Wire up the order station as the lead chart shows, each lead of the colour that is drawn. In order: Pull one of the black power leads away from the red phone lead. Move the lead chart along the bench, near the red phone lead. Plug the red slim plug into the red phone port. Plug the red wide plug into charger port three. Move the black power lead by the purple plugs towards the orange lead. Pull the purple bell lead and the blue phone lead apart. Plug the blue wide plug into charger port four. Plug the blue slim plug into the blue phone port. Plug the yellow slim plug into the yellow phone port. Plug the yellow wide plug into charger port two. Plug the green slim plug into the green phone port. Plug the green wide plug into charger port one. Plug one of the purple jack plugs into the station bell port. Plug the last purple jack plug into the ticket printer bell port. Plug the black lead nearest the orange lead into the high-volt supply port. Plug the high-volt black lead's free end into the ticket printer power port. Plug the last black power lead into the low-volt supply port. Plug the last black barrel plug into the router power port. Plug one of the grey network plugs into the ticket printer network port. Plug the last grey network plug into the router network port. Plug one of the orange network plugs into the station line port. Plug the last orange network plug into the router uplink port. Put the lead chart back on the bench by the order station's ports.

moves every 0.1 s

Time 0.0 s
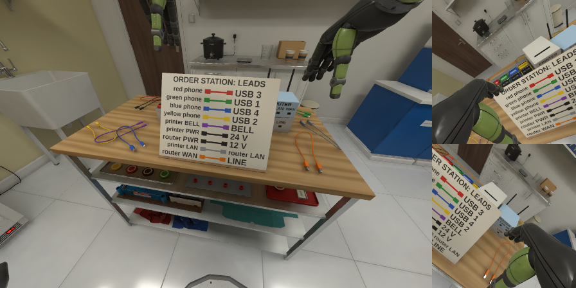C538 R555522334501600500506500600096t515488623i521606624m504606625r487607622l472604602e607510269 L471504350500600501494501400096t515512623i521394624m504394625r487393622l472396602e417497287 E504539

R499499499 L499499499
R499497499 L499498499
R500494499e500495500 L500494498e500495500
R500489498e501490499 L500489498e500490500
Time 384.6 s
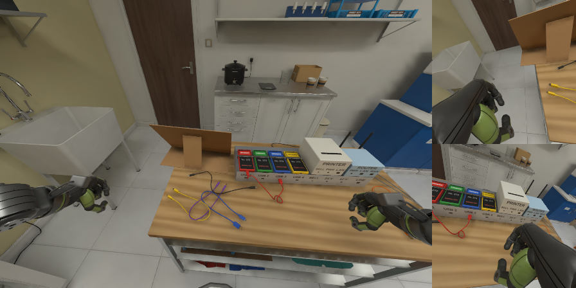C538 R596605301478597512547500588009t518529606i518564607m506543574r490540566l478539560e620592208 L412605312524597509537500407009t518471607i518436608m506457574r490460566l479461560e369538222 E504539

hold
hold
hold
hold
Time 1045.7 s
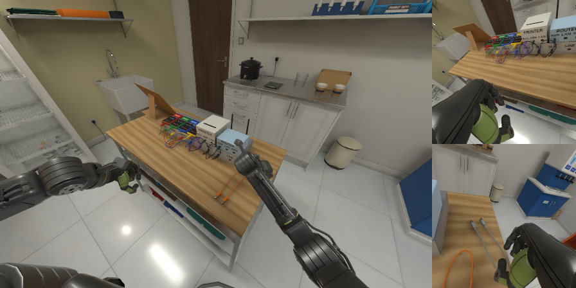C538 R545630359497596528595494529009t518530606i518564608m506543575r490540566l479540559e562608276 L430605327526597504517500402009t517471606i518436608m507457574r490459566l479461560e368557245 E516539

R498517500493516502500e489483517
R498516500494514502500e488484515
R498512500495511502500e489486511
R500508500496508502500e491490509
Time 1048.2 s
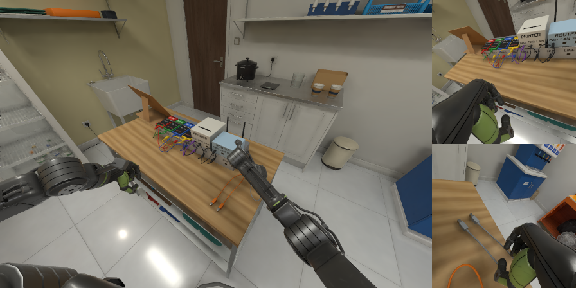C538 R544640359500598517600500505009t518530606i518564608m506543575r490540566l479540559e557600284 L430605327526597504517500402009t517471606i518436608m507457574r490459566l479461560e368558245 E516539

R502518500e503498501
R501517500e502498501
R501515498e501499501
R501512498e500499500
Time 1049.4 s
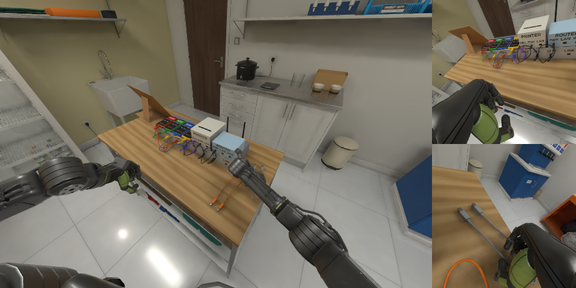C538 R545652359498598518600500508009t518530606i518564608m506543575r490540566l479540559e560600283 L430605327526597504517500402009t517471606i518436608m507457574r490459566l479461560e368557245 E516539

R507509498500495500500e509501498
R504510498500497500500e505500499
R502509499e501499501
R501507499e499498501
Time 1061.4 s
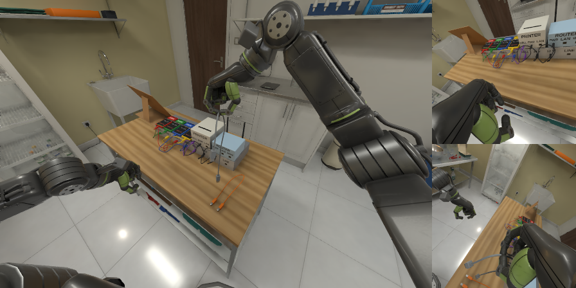C538 R500546341490598486418500557000t518536606i522548608m507545564r490543556l478542552e570544296 L430605327526597504517500402009t517471606i518436608m507457574r490459566l479461560e368557245 E516539

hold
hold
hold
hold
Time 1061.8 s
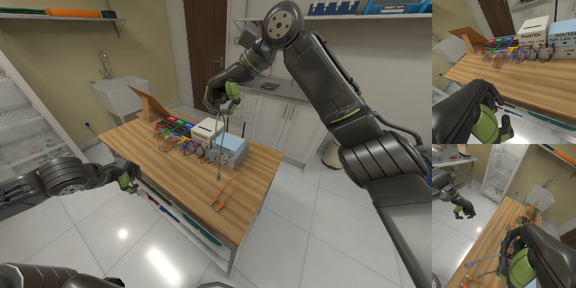C538 R500546341490598486418500557000t518536606i522548608m507545564r490543556l478542552e570544296 L430605327526597504517500402009t517471606i518436608m507457574r490459566l479461560e368557245 E516539

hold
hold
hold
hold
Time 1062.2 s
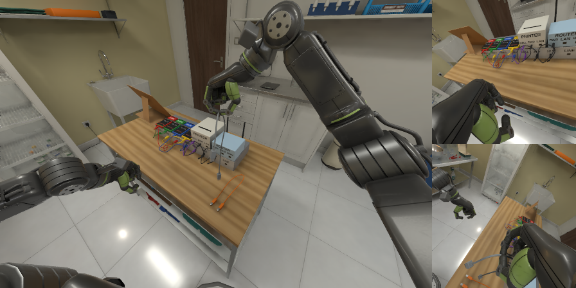C538 R500546341490598486418500557000t518536606i522548608m507545564r490543556l478542552e570544296 L430605327526597504517500402009t517471606i518436608m507457574r490459566l479461560e368557245 E516539

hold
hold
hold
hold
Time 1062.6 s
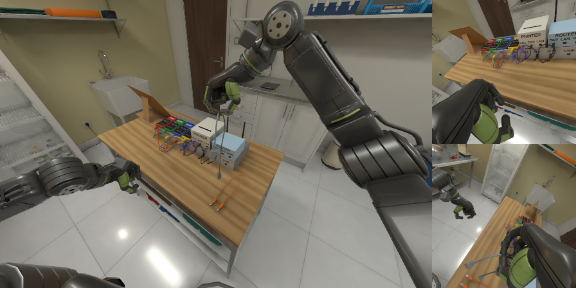C538 R500546341490598486418500557000t518536606i522548608m507545564r490543556l478542552e570544296 L430605327526597504517500402009t517471606i518436608m507457574r490459566l479461560e368557245 E516539

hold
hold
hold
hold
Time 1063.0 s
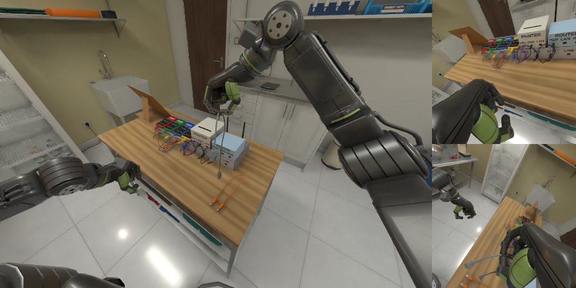C538 R500546341490598486418500557000t518536606i522548608m507545564r490543556l478542552e570544296 L430605327526597504517500402009t517471606i518436608m507457574r490459566l479461560e368557245 E516539

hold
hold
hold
L502501501501503504500t500504500i500496500
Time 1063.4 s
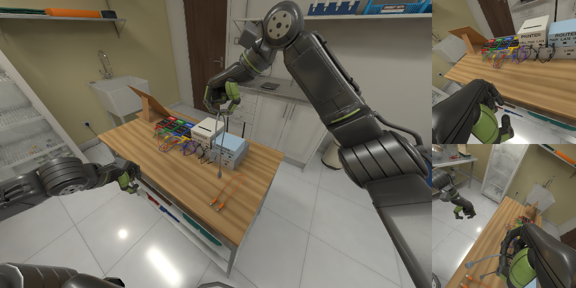C538 R500546341490598486418500557000t518536606i522548608m507545564r490543556l478542552e570544296 L430605327525597504517500401010t517471606i518435608m507457574r490459566l479461560e368557245 E516539

L504503503501507509500
L505506505502511514500
L506507507503515517500i499499500
L508509508503517519500
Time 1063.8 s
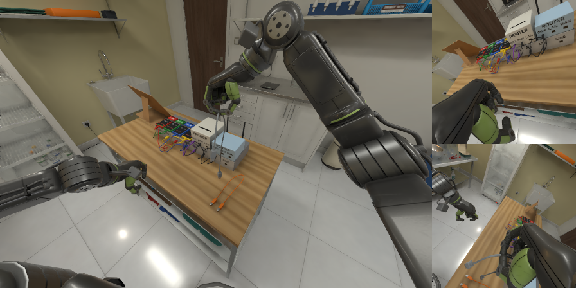C538 R500546341490598486418500557000t518536606i522548608m507545564r490543556l478542552e570544296 L431609330504600504498504400015t518475606i517432608m507457574r490459566l479461560e368556253 E516539

L510509508504517521500
L512509508504518521500
L515509508504518520500
L518509508505518519500
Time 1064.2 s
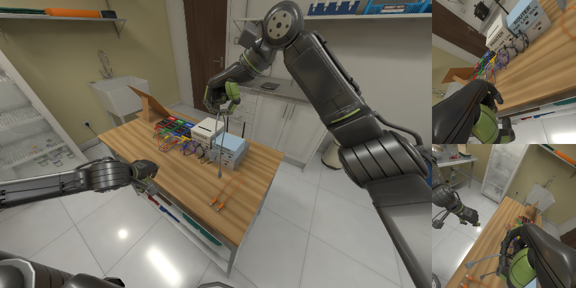C538 R500546341490598486418500557000t518536606i522548608m507545564r490543556l478542552e570544296 L436613335476596513470505405015t518475606i517432608m507457574r490459566l479461560e371554269 E516539

L520509508506519518500
L524508507507520518500
L528508506507520517500
L533508504508520516500
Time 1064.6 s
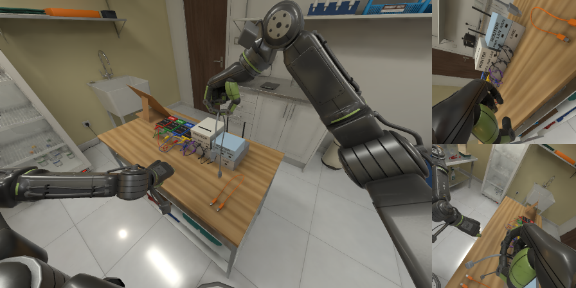C538 R500546341490598486418500557000t518536606i522548608m507545564r490543556l478542552e570544296 L446617339458585532442502419015t518475606i517432608m507457574r490459566l479461560e378556285 E516539

L537508502509521516500e529506542
Re500496500 L542507499510521515500
L546505496511521513500
R501498498500500500500 L549504491511520511500
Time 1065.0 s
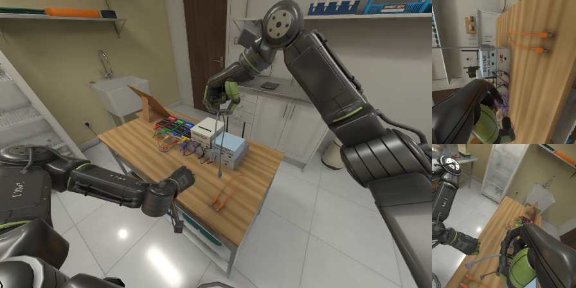C538 R500546341490598486418500557000t518536606i522548608m507545564r490543556l478542552e571543296 L464620339455568558419498441015t518475606i517432608m507457574r490459566l479461560e392560304 E516539

R501499498 L550502487512518509500
L550499483512515507500e550517532
L549497480511514505500e554515527
L547494477511511503500e555518521
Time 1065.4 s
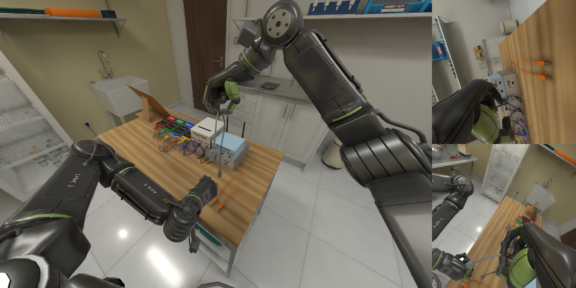C538 R500546341490598485418500557000t518536606i522548608m507545564r490543556l478542552e570543296 L486619333465552578408498460015t518475606i517432608m507457574r490459566l479461560e413567318 E516539

L543492476510509502500e554519514
L537491482509507501500e545512510
L528491491508506500500e532505505
L514495502e511498502
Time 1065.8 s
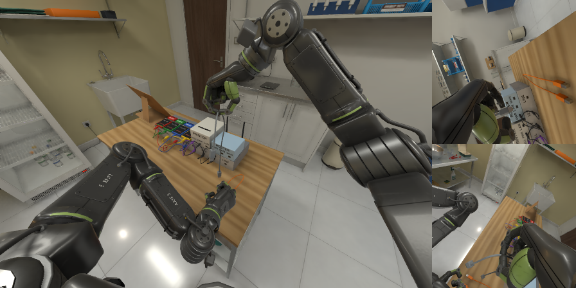C538 R500546341490598485418500557000t518536606i522548608m507545564r490543556l478542552e570543296 L500615328473542587405501469015t518475606i517432608m507457574r490459566l479461560e432573323 E516539

L501498510502501500500
L497499509
L498499503
hold
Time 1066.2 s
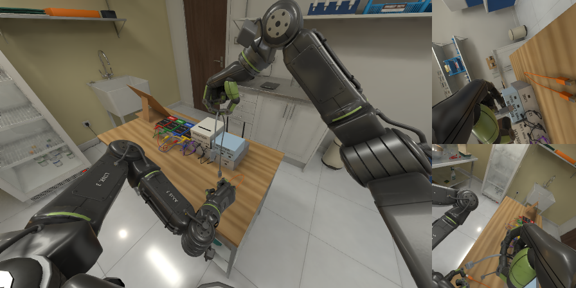C538 R500546341490598485418500557000t518536606i522548608m507545564r490543556l478542552e570543296 L500615331473541587405502469015t518475606i517432608m507457574r490459566l479461560e431571323 E516539

hold
hold
hold
L502498507i500499500
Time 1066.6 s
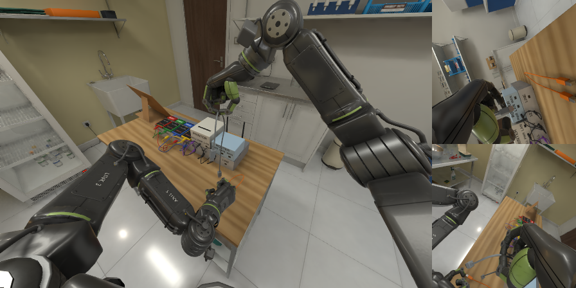C538 R500546341490598485418500557000t518536606i522548608m507545564r490543556l478542552e570543296 L500615331473541587405502469015t518475606i517432608m507457574r490459566l479461560e431571323 E516539

L505497515501500500500
L507497520502500500500
L507496522503500500500e498490502
L505496519
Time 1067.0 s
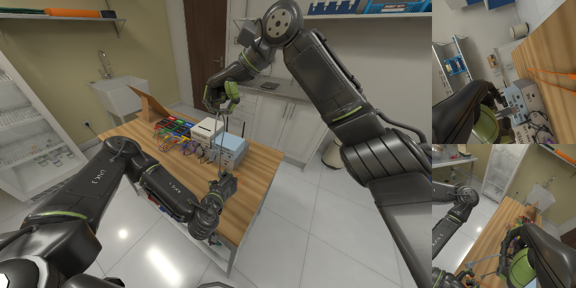C538 R500546341490598485418500557000t518536606i522548608m507545564r490543556l478542552e570543296 L502613341472538588405502469016t518475606i517431608m507457574r490459566l479461560e430568323 E516539

L503497514
L500498511
L498498509
L498498507
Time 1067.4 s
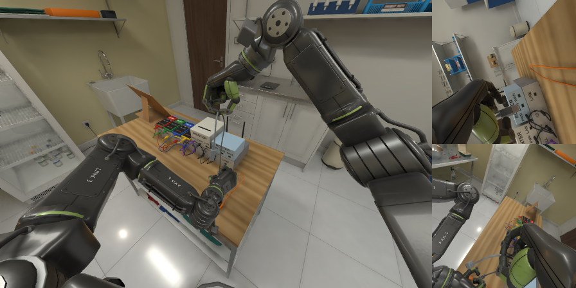C538 R500545341490598486418500557000t518536606i522548608m507545564r490543556l478542552e570543296 L502613346472538588405502469016t518475606i517431608m507457574r490459566l479461560e427566323 E516539

L498498506
L499499503
hold
L501499499
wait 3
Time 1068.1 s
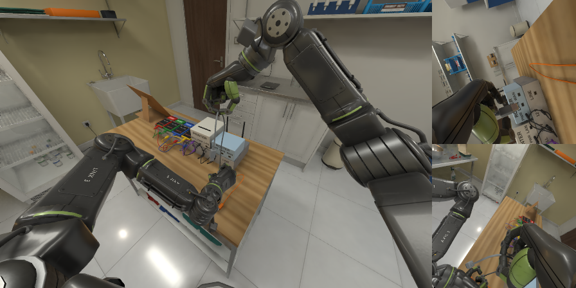C538 R500545341490598485418500557000t518536606i522548608m507545564r490543556l478542552e570543296 L502613347473538588405502469016t518475606i517431608m507457574r490459566l479461560e426565323 E516539

L500498500
Lt500495500i501505500
L500498500
Li501505500
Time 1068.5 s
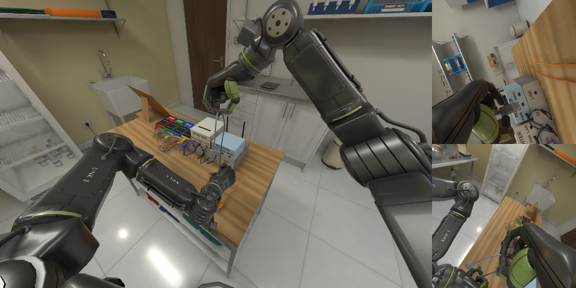C538 R500545341490598485418500557000t518536606i522548608m507545564r490543556l478542552e570543296 L501613348473538588405502469009t518471606i518435608m507457574r490459566l479461560e426565323 E516539

Li500505500
Lt500499500i500505500
Lt500499500i500505500
Lt500497500i501505500
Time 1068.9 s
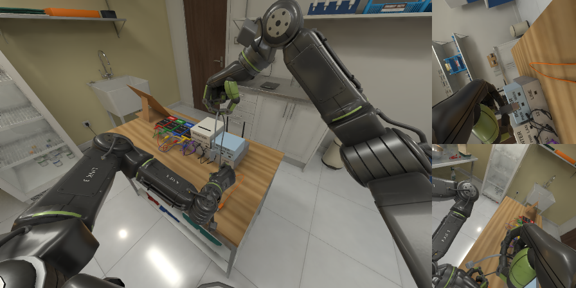C538 R500545341490598485418500557000t518536606i522548608m507545564r490543556l478542552e570543296 L501613348473538588405502469005t518469606i518440608m507457574r490459566l479461560e426565323 E516539

Lt500496500i501505500
Lt500499499i500502498
Lt501497498i501504497m500500498r500500498l500500498
Lt501494496i501506495m500500497r500500497l501500497
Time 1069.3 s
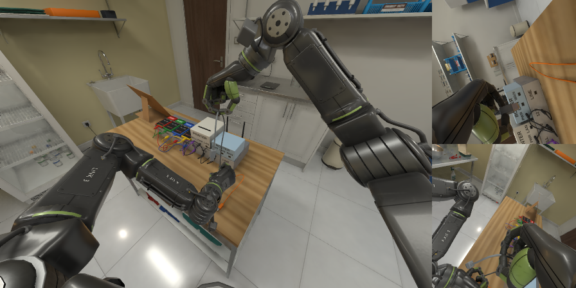C538 R500545341490598485418500557000t518536606i522548608m507545564r490543556l478542552e570543296 L501613348473538588405502469003t518468606i518442608m507457573r490459565l478461559e426565323 E516539

Lm500500497
Lt500493497i501508496m500500497r500500497l501499497
Lm500500497r500500497
Lt500494497m500500497l501500498
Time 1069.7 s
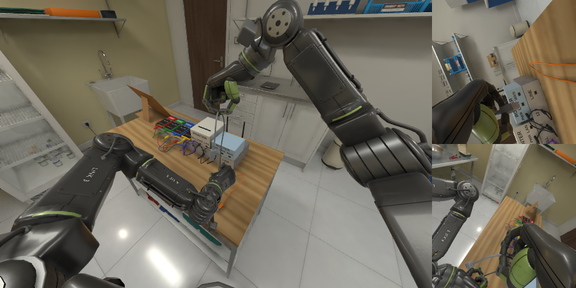C538 R500545341490598485418500557000t518536606i522548608m507545564r490543556l478542552e570543296 L501613348473538588405502469003t518467606i518441608m507457569r490459561l479460555e426565323 E516539

Lm500500497r500500497l500500498
hold
R502499498t500506498i499494496l501499500 Lt500492496i502510495m500500497r500499497l500499498
R511501494500499500500t500509496i500492494 Lt501485492i503516490m500499498
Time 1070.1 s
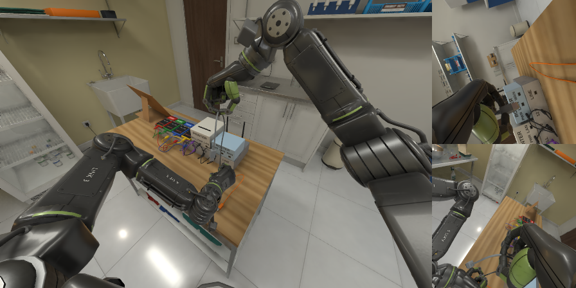C538 R500546340490598485418500557000t518537606i521548608m507545564r490543556l478542552e570543296 L501613348473538588405503469003t518467606i518441608m507456566r490459558l479460553e426565323 E516539

R521502488500497500500t500510495i500490493 L500499499t502480488i505521486m500499498l500499499
R532504484500496500500 L499497499498500499500m500499498r500499499l500499499
R539508481500495501500t501510495m500500499l500501499e539508487 L497495500494500498500t503479487i504521485l500499499
R540514480501495501500t501511494i502490492 L495494500492500496500r499499499l500499499
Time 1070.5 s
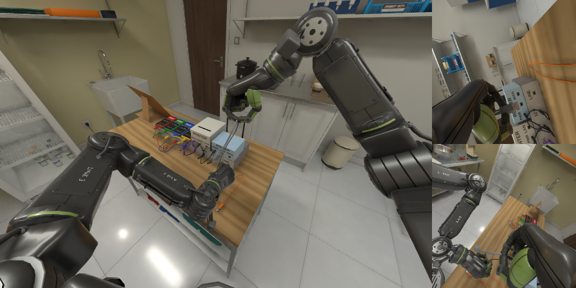C538 R514549334491598485414500552000t518537606i520547607m507545563r490543556l478542551e582547292 L500612348474544586405503469003t518467607i518442609m507455563r490458557l478459552e423564322 E516539

R539521482501495501500t501513493i502488491 L493493500490500495500t502479487r499499499
R534529486501496502500t502515491i503487489 L492493501488500495500
R529534490501496503500t502517490i503485488 L491491502487500494500
R527537492501496503500t502516490i503486488r500501499 L490491502486501493500
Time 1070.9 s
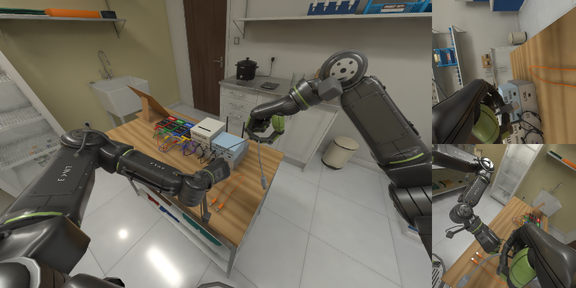C538 R528563329488598487411495546000t518538606i520547607m507545563r490543556l478542551e596560285 L497610349478561576405505469003t519467607i518442609m507455563r490457556l478458551e414559319 E516539

R525539493501496503500t501511493i502490492m500501499 L489490502485501493500e474481488
R520542497502496504500t501509495i502491494e517532479 L489488503484500493500
R513543502502496505500e511530481 L490487503484500493500
R503543508503497506500 L491486503485500492500
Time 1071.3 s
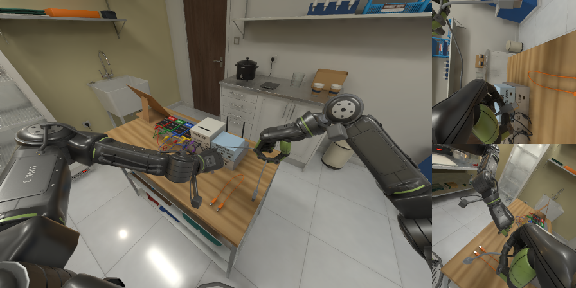C538 R535582329482598488409488541000t518538606i520547607m507546562r490544556l478542551e604573276 L492606350486579560406508468003t519467607i518442609m507455563r490457556l478458551e403551314 E516539

R495544514503497507500m500499501 L490486504485500493500
R489542517503497507500 L491482505484500493500
R487540518503498507500t501511494i502490493 L493479506484500493500
R486535518503498506500t501513493i502489491 L494478505486500493500
